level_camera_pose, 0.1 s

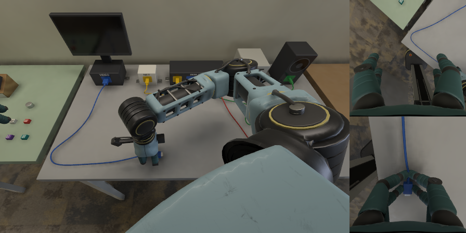R -81 505 196, 0 100 0, -11 0 99, 0, tips 18 -3 130, 19 6 130, -19 15 131, -19 -15 130. L -413 265 150, 0 100 0, 77 0 64, 112, tips 19 66 131, 19 -66 131, -19 -66 131, -19 66 131. Base. Head -40 55. Camera 527, 0 82 57, 100 0 0
R480626299500600500489500599000t500500500i500500500m500500500r500500500 L397566287500600500577500564112t500500500i500500500m500500500r500500500 B500500500 E500500

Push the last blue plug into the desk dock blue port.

R480620299500600500489500599000t500535469i500453448m500451453r500548454
